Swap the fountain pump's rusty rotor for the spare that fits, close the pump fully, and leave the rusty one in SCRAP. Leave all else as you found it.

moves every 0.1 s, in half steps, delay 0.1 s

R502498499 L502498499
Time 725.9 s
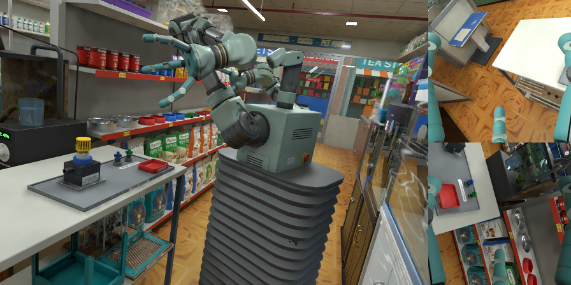C513 R497510555409535478464458583142t500418647i571541647m429541647e573500633 L461500421413534463461500592142t500582647i571459647m429459647e470466495

B500503504
B499510514
B498520528
B497531542
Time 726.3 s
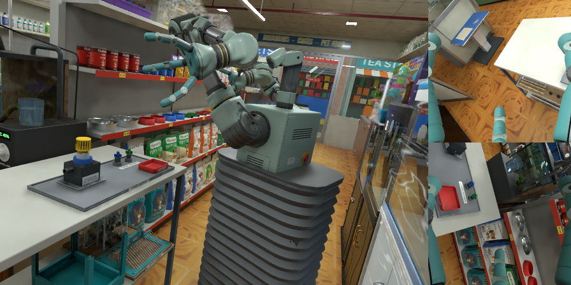C513 R495510553409535476462458582142t500418647i571541647m429541647e570500632 L463499418414533461459500591142t500582647i571459647m429459647e469466492

B497540554
B495548565
B494553573
B493557578
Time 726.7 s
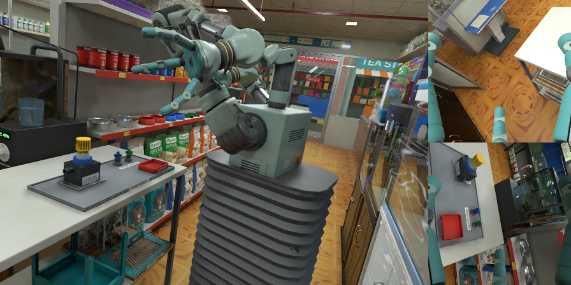C513 R477510526415536462449458575142t500418647i571541647m429541647e543500618 L467500387421534448445500583142t500582647i571459647m429459647e462467466

B493558580
B493558580
B493556576
B494552570
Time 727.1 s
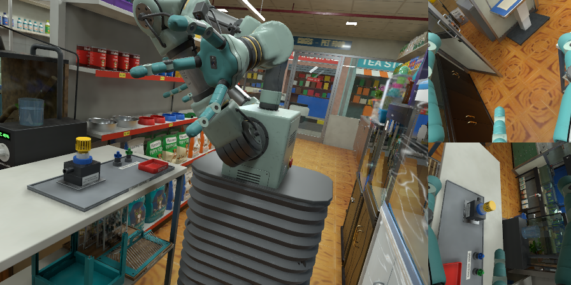C513 R462510485425535444434458562142t500418647i571541647m429541647e506500591 L483500348435534432428500569142t500582647i571459647m429459647e462466425

B495545562
B496537551
B497528538
B499517524
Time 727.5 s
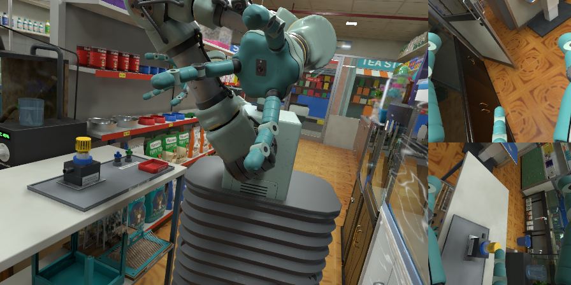C513 R457510453435536433424457550142t500418647i571541647m429541647e481500563 L500501321447534422418500557142t500582647i571459647m429459647e467466392

hold
hold
hold
hold
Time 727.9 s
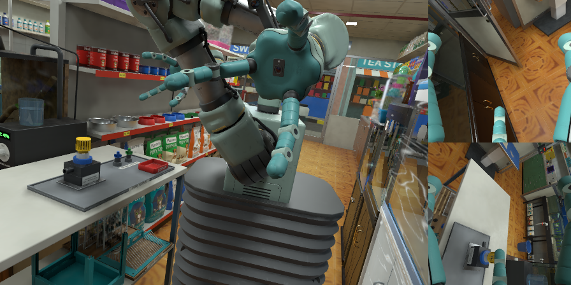C513 R457510449437535431423458548142t500418647i571541647m429541647e476501557 L503500319449533421416500554142t500582647i571459647m429459647e469466385

hold
hold
hold
hold
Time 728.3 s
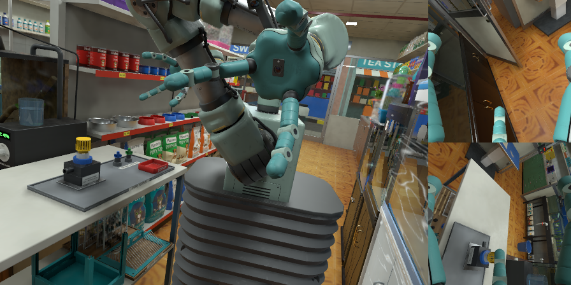C513 R457510449437536431423458548142t500418647i571541647m429541647e476500556 L504500318449534421416500554142t500582647i571459647m429459647e469466384

hold
R500502506491506487500t500505500i496498500m504498500
R497508510483516472500t500512500i490494500m510494500
R493518517469528451500t500511500i490494500m510494500
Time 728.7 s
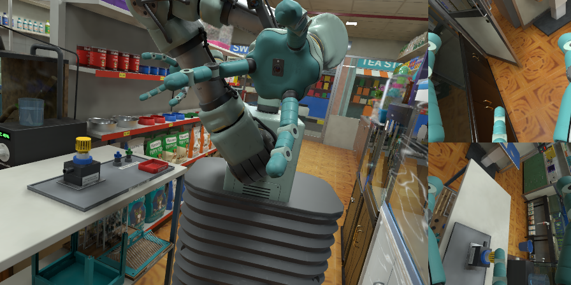C513 R457510449437536431423461550140t500422647i568539647m432539647e476500556 L503500318449534421416500554142t500582647i571459647m429459647e469466384

R489526522458540433500t500509499i491495499m509495499
R483534528444554416500t500506500i497498500m503498500
R479538533435568403500t500503500i501500500m499500500
R478542537430578399500t500503502i488493501m512493501
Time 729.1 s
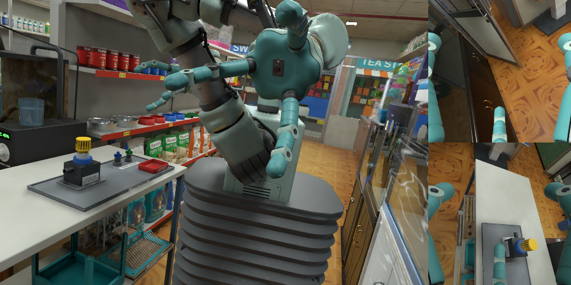C513 R454515453437544436431506572117t500434647i558533647m442534647e473505556 L503500318449534421416500554142t500582647i571459647m429459647e469466384

R478544537428584399500t500498500i497499500m503499500
R479544535428588401500t500505501i492496501m508496501
R479544535429592405500t500500499i504502499m496502499
R478544537429596410500t500500499i504502499m496502499
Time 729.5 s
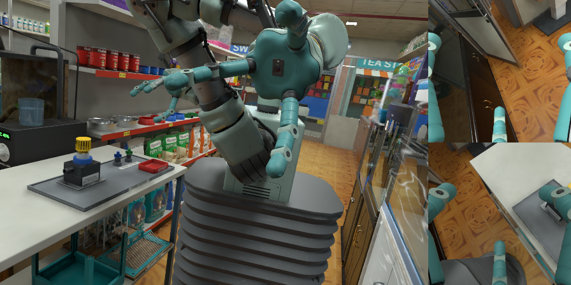C513 R450523459438556445490563577106t500436648i552530648m448530648e469513555 L503500318449534421416500554142t500582647i571459647m429459647e469466384

R478544537431602412500
R478544537431606416500
R479544535433610419500
R479544535435612426500e482548484
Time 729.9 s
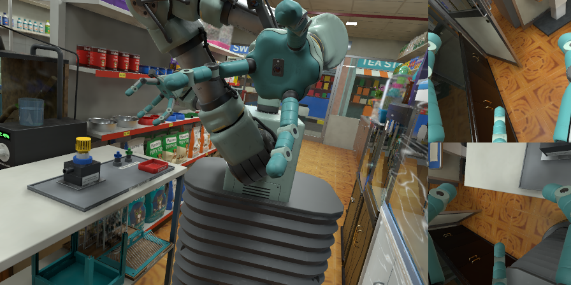C513 R446532466441569457566571523113t500435647i556532647m444532647e465522552 L503500318449534421416500554142t500582647i571459647m429459647e469466384

R479544535436616430500e485546487
R478544537438620435500e493530496
R478544537440624438500e502512507
R476542537440626442500e507500511
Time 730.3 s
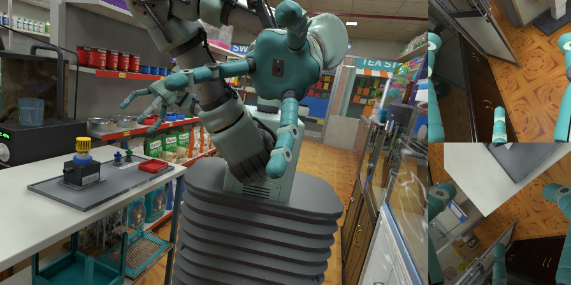C513 R442539472445577467581541459113t500435647i556532647m444532647e464528551 L503500318449534421416500554142t500582647i571459647m429459647e469466384

R477542535443630447500e508494515
R476544537444632452500e509496513
R478544537448632457500e507498512
R479540533452624465500e504502507
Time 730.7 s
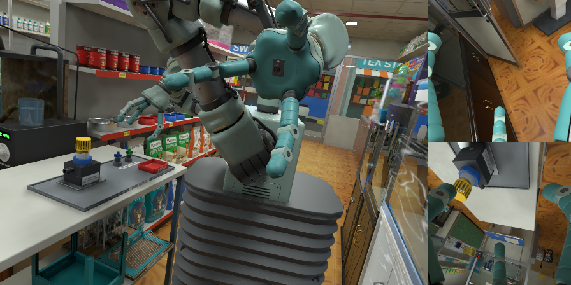C513 R438547478450585480534498406113t500435647i556532647m444532647e465527552 L504500318449534421416500554142t500582647i571459647m429459647e469466384

R483536528461612471500e501504504
R487526523469590478500
R490520518477568485500
R497510511488540492500
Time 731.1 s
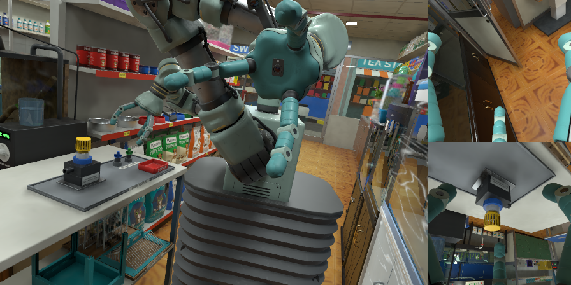C513 R435553483456589490472476407113t500435647i556532647m444532647e465527553 L503500318449534421416500554142t500582647i571459647m429459647e469466384

hold
hold
hold
hold
hold
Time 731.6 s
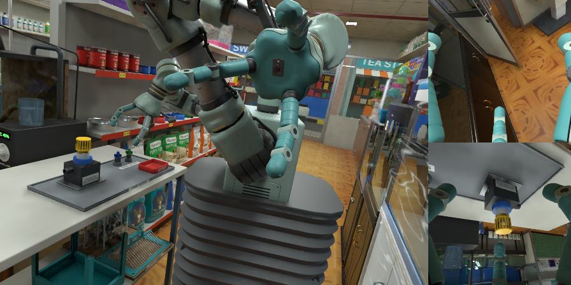C513 R435555484457590492460473412113t500435647i556532647m444532647e465529553 L503500318449534421416500554142t500582647i571459647m429459647e469466384

hold
R504496499
hold
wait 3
R477498499495510494500t500507500i495497500m505497500
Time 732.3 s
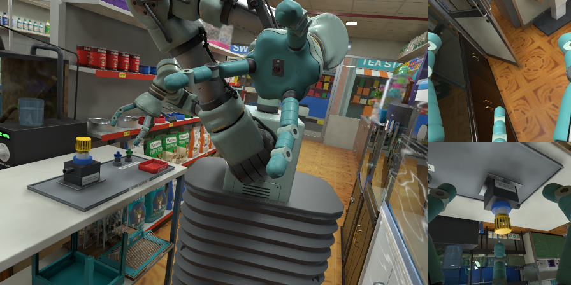C513 R435554484457590492460473412113t500435647i556532647m444532647e465528553 L503500318449534421416500554142t500582647i571459647m429459647e469466384

R451498496493520488500
R421500491492530477500
R403502487493532467500t500501500i495497500m505497500
R396502485495534461500
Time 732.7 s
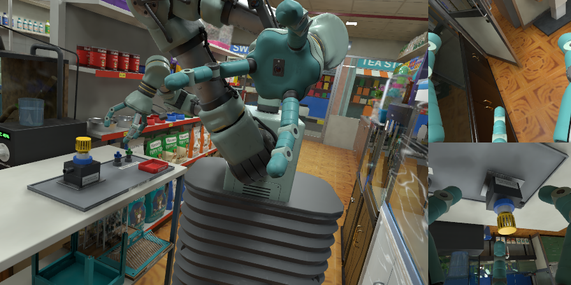C513 R426555483464593494448474418102t500442647i552530647m448530646e463529550 L504500318449534421416500554142t500582647i571459647m429459647e469466384

R394502484498532458500t500501500i495497500m505497500
R402500487501530463500t500503500i495497500m505497500
R407500489502530465500t500504500i495497500m505497500e476446394
R417508490502530471500t500504500i495497500m505497500e479460391
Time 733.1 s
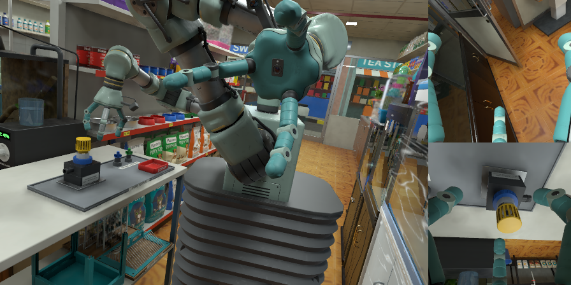C513 R409556480486599497430488430092t500443647i546526646m454526646e458524536 L503500318449534421416500554142t500582647i571459647m429459647e469466384

R427528492503532478500t500504500i496497500m504497500
R445552494502532486500t500503500i496498500m504498500
R467574498502534494500t500504500i496498500m504498500
R487586502501534498500t500505500i496498500m504498500
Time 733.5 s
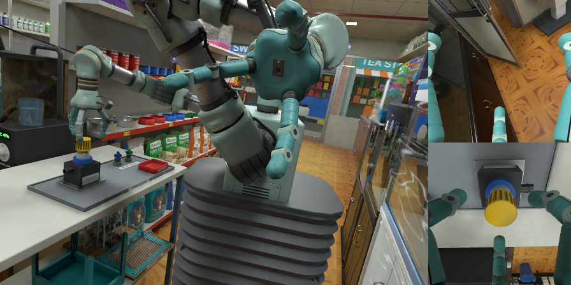C513 R397563479500600500416500446080t500448647i540523646m460523646e454521518 L503500318449534421416500554142t500582647i571459647m429459647e469466384

R499586504500536500500t500505500i496498500m504498500
R503576503499530502500t500505500i496498500m504498500
R504558501t500505500i496498500m504498500
R504538501499508502500t500505500i496497500m504497500
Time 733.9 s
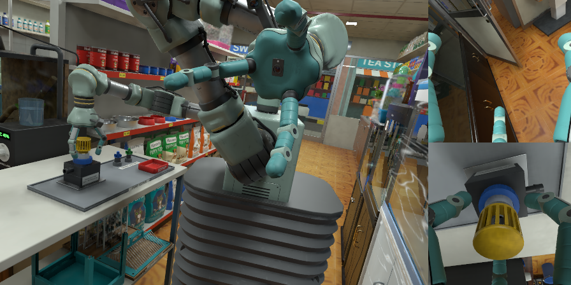C513 R397575479500600500408500460070t500454647i536521647m464521647e453530519 L503500318449534421416500554142t500582647i571459647m429459647e469466384

R504520501t500505500i496497500m504497500
Rt500505500i496497500m504498500
Rt500505500i496498500m504498500
Rt500505500i496498500m504498500
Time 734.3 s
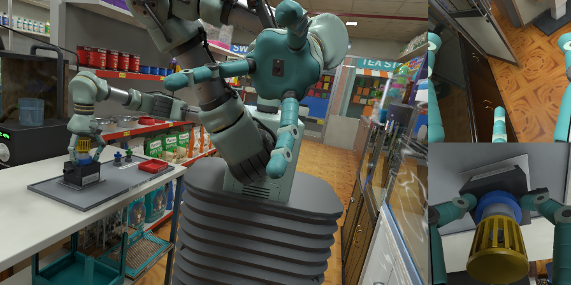C513 R397580479500600500408500462058t500460647i531518647m468518647e453534520 L503500318449534421416500554142t500582647i571459647m429459647e469466384

Rt500505500i496498500m504498500
R502496501500498500500t500500499i500501500m504498500
R502500501500476500500t500512497i485492495m514492495
R502504501500446500500t500525491i470483485m529483485
R502504499500410500500t500536484i459476473m540478473
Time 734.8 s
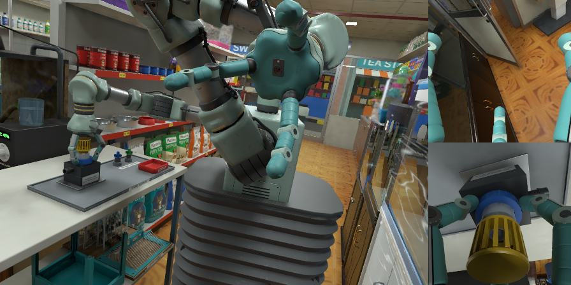C513 R397580479500600500409500460053t500463646i529517647m472516647e453534520 L503500318449534421416500554142t500582647i571459647m429459647e469466384

R502502499500382500500i461476474
R502502499500364500500t500534484
R502500499500358500500m539479475
R504500499500356500500i462475474
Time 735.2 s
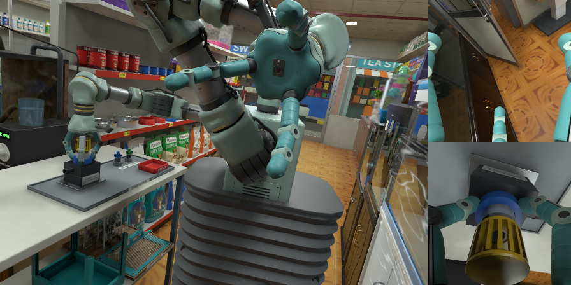C513 R397580479500600500446500416050t500465646i527517646m472515646e453531520 L504500318449534421416500554142t500582647i571459647m429459647e469466384

R504498501500356500500
R504498501500354500500
R504498501500354500500e501490498
R504496501500356500500
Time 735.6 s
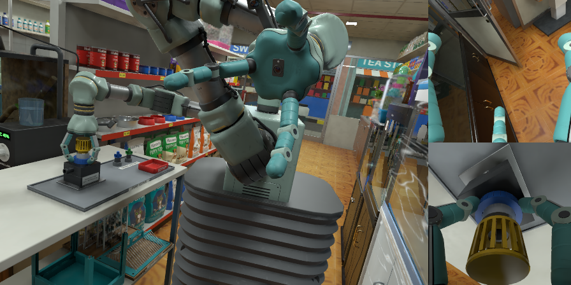C513 R397580478500600500525500403050t500465646i528517646m473515646e453527521 L503500318449534421416500554142t500582647i571459647m429459647e469466384

R504496501500356500500
R503496503500356500500
R503496503500356500500
R503496503500356500500
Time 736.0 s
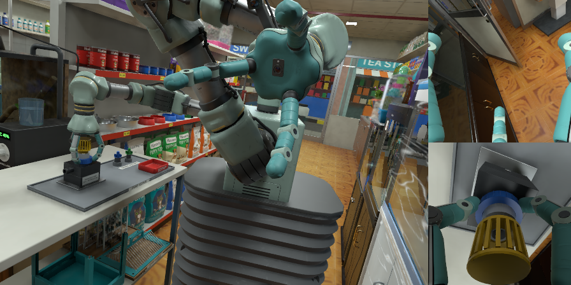C513 R397580479500600500588500453049t500465646i528517646m473516646e453525521 L503500318449534421416500554142t500582647i571459647m429459647e469466384

R503496503499356502500t500533485i462474474m539479475
R503496505498356501500
R503496505498356499500
R501496504500356500500
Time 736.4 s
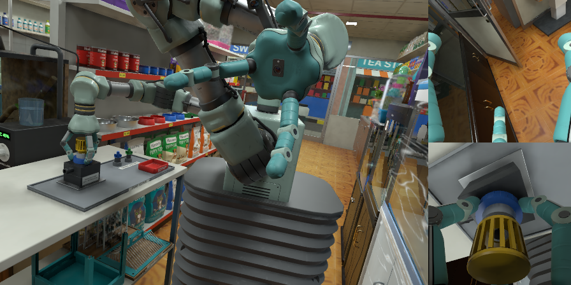C513 R398580479500600500595500532050t500465646i528517646m473516646e454522522 L503500318449534421416500554142t500582647i571459647m429459647e469466384

R501496504500356500500
R501496504499356502500
R499496504500356500500e500496492
R499496502500356500500
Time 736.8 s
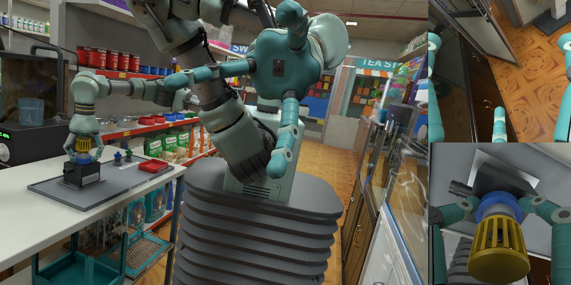C513 R398579479500600500541500591050t500465646i528517646m473516646e454520521 L504500318449534421416500554142t500582647i571459647m429459647e469466384

R499496502500356500500
R499496502500356500500i463473474
R499496502500358500500
R500496500500372500500
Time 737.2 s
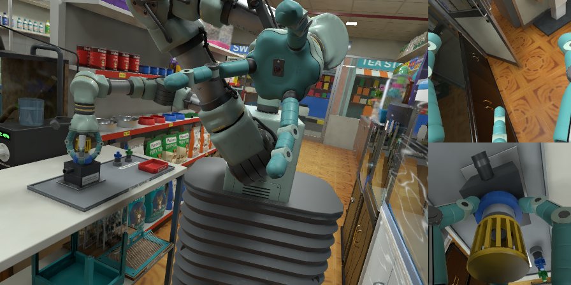C513 R397579479500600500461500592050t500465646i528517646m473516646e455518521 L503500318449534421416500554142t500582647i571459647m429459647e469466384

R500496500500392500500
R500496500500430500500
R500496500500462500500
hold
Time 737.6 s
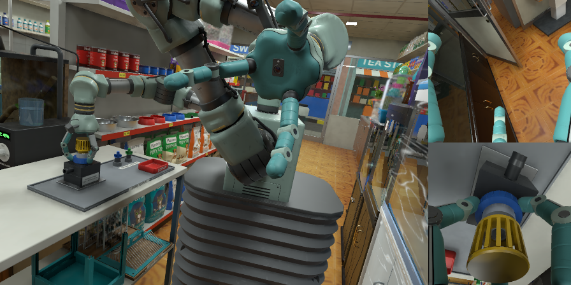C513 R397579479500600500412500547050t500465646i528516646m473516646e455517520 L503500318449534421416500554142t500582647i571459647m429459647e469466384

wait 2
Rt500527489i468478481m533483482
R502494501t500511497i487491495m514493495
R502494501500504500500t500499500i500500501m499500500
R502494501500510500500t500499500i501501500m499501500
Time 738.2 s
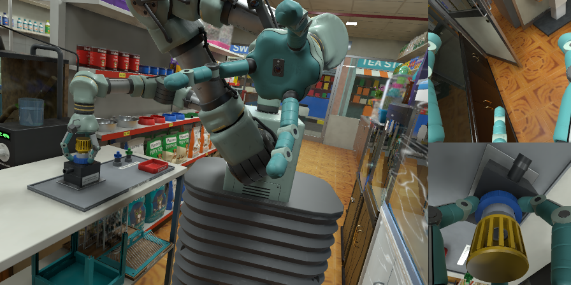C513 R397579479500600500410500544051t500464646i529516646m472516646e455517520 L503500318449534421416500554142t500582647i571459647m429459647e469466384

R502496501500536500500t500498500i502501500m498502500
R504496499499566502500t500498500i503502500m498502500
R504496499499600502500
R506498502500622500500i502501500e498516501
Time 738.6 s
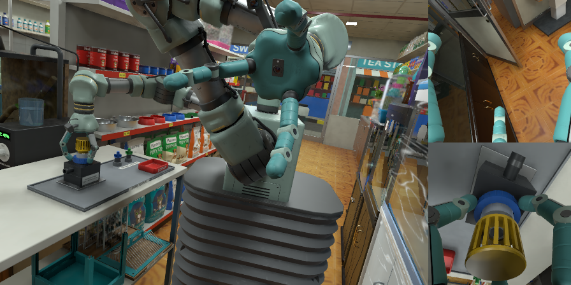C513 R397579479500600500418500558057t500461646i531518646m470518646e455517519 L503500318449534421416500554142t500582647i571459647m429459647e469466384

R506498502498636499500t500501500
R504498501498640499500
R504498499500640500500
R504498499500640500500
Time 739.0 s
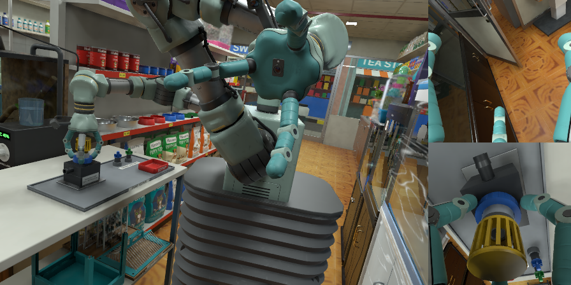C513 R397579479500600500477500597059t500461646i533519647m469519646e454519520 L503500318449534421416500554142t500582647i571459647m429459647e469466384

R504498499500640500500
R504498501500642500500
R504498501500642500500m500498499
R503498503500642500500
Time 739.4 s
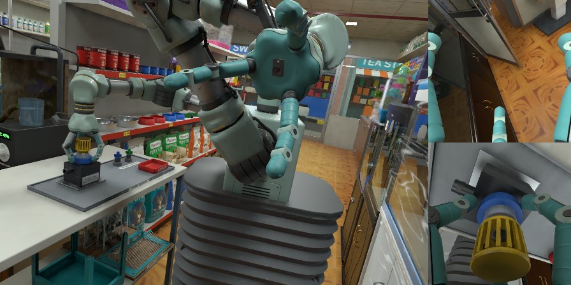C513 R397579479500600500562500578059t500461646i533519647m468519646e454520521 L503500318449534421416500554142t500582647i571459647m429459647e469466384

R503498503500640500500m500499500e496520499
R504496501500640500500
R504498501500640500500
R504496501500642500500m501500500
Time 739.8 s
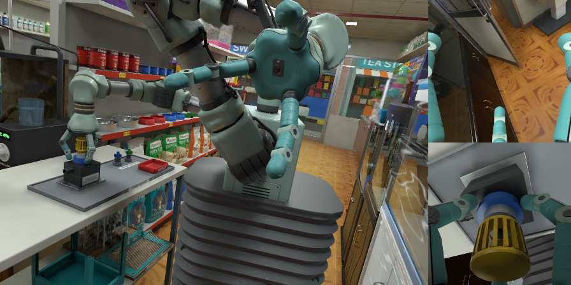C513 R397579479500600500600500509059t500461646i533519647m468518646e454523521 L503500318449534421416500554142t500582647i571459647m429459647e469466384

R504498501500640500500i502501500m498502500
R503498503500638500500t500499500m497502500
R504498501500622500500
R501498502500602500500i501501500
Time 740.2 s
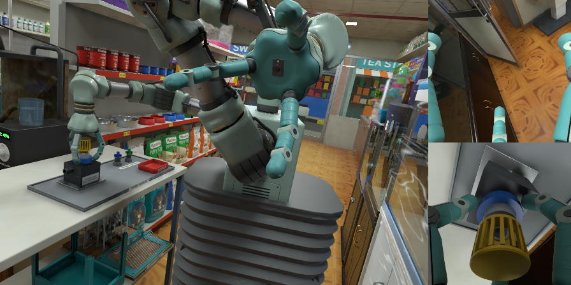C513 R397579479500600500576500435062t500461646i534519647m466519646e454525521 L503500318449534421416500554142t500582647i571459647m429459647e469466384

R504498501500566500500
hold
hold
hold
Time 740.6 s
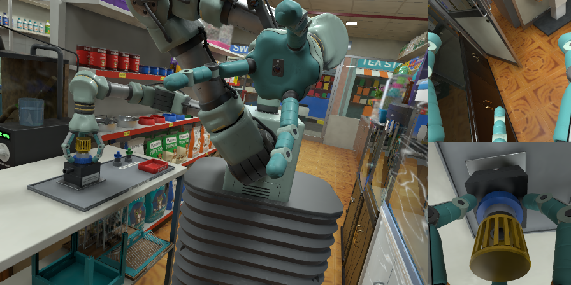C513 R397579479500600500547500412063t500460646i535520647m466520646e453526521 L503500318449534421416500554142t500582647i571459647m429459647e469466384

hold
R501498502t500503500i496498500m503498500
R503500503t500507501i494497500m506497501
R503500503500498500500t500508499i489494498m511494498
R503500503500492500500t500502500i500499500m502499500
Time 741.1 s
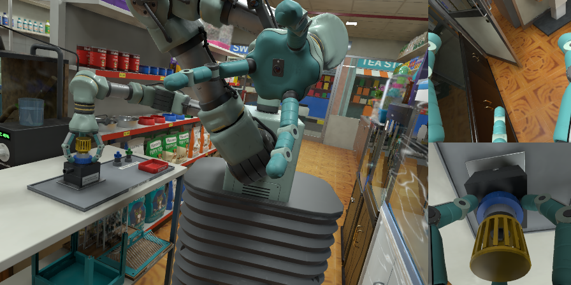C513 R397579479500600500547500412055t500465647i531518647m469518646e453526522 L503500318449534421416500554142t500582647i571459647m429459647e469466384

R503498503500466500500t500508498i490494497m510495497
R501498502500434500500t500521493i475485489m526486489
R503498503500400500500t500532485i462477476m539478476e501498496
R503498503500380500500t500533484i460476474m540477474
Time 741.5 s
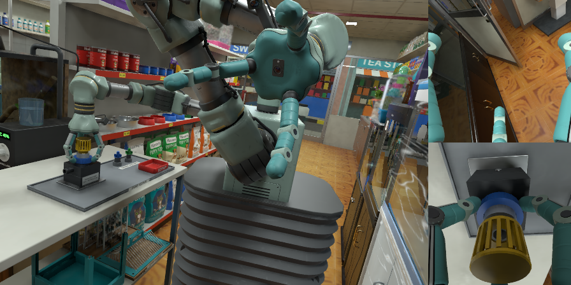C513 R397579479500600500566500424051t500467646i529517646m471517646e454525521 L503500318449534421416500554142t500582647i571459647m429459647e469466384

R504496501499368502500
R504496501499362502500
R504496501499360502500m541479474
R503496503500360500500
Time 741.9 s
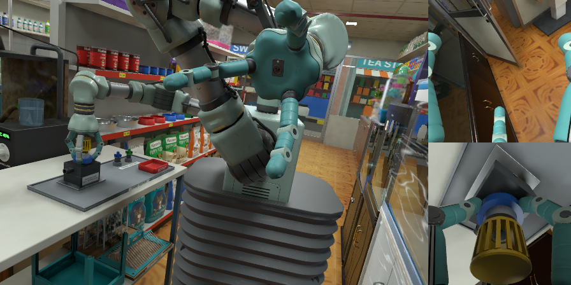C513 R397579479500600500598500479050t500468646i529517646m470516646e454524522 L503500318449534421416500554142t500582647i571459647m429459647e469466384

R503496503500360500500
R503496503500360500500
R503496503500360500500
R503496503500360500500
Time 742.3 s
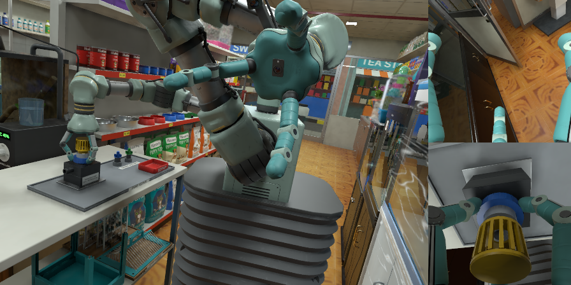C513 R397579479500600500583500556050t500468646i529517646m471516646e454521521 L503500318449534421416500554142t500582647i571459647m429459647e469466384

R503496503499362502500
R503496503499362502500
R503496505499360502500
R503496505500360500500
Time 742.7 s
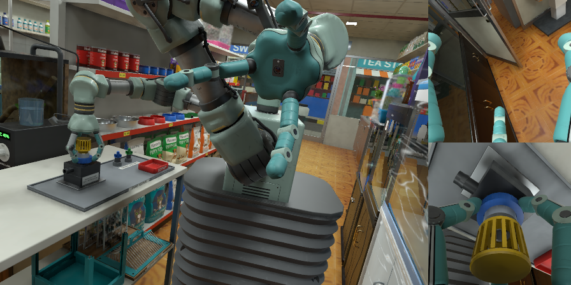C513 R397579479500600500509500600050t500468646i529517646m471516646e455518521 L503500318449534421416500554142t500582647i571459647m429459647e469466384

R501496504500360500500
R501496504500364500500e498500491
R501496504499378502500
R501496504499400502500
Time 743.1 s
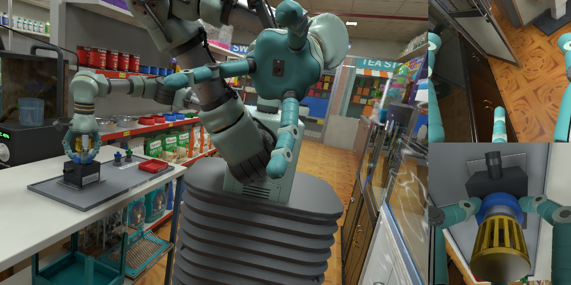C513 R397579479500600500443500582050t500468646i529517646m471516646e455517520 L504500318449534421416500554142t500582647i571459647m429459647e469466384

R501496504500436500500
R501496502500468500500
hold
hold
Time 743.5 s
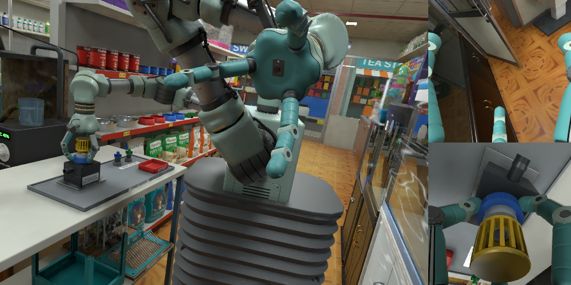C513 R397579479500600500412500548050t500468646i529517646m471516646e455517520 L503500318449534421416500554142t500582647i571459647m429459647e469466384

hold
R501494502t500517494i478488491m523489491
Rt500501500i499500500m501500500
Rt500499500i501500500m499501500
R501494502500508500500t500498500i502501500m498501500
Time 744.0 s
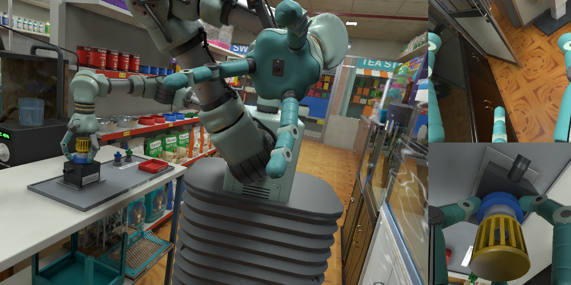C513 R397579479500600500412500547053t500466646i530517646m470517646e455517520 L503500318449534421416500554142t500582647i571459647m429459647e469466384

R501496502500534500500t500498500i502502500m498502500
R501496502500566500500t500496500i503502500m497502500
R504498501500600500500t500496500m497502500
R504498501500622500500i502501500
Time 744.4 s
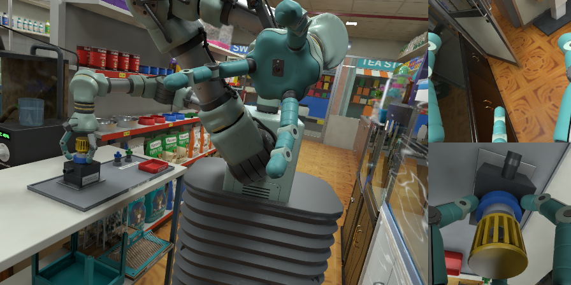C513 R397579479500600500430500571061t500461646i534519646m466519646e455517520 L503500318449534421416500554142t500582647i571459647m429459647e469466384

R504498501500636500500
R504496501500640500500
R504496501500640500500e496516499
R504498501500640500500
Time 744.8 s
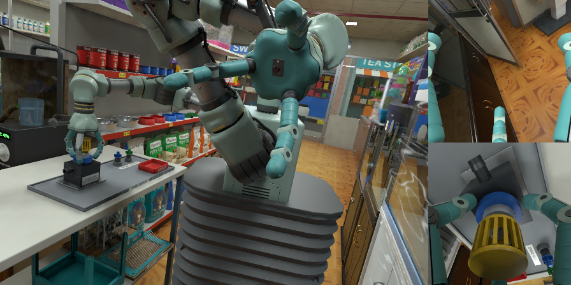C513 R397578479500600500490500600064t500460646i534520646m466520646e455518520 L503500318449534421416500554142t500582647i571459647m429459647e469466384

R504498501500640500500
R503498503500642500500
R503496503500642500500
R503498503500642500500
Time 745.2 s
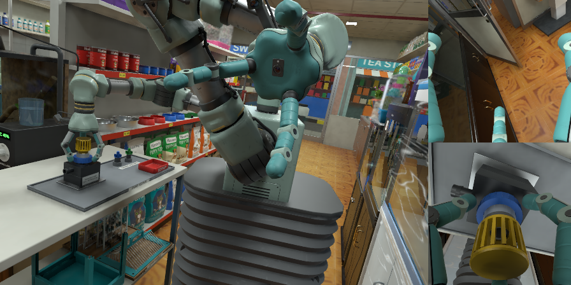C513 R397578479500600500565500576064t500460646i534520646m465520646e454520521 L503500318449534421416500554142t500582647i571459647m429459647e469466384

R504498501500640500500
R504498501500640500500
R504498501500640500500e495520496
R502498501500640500500
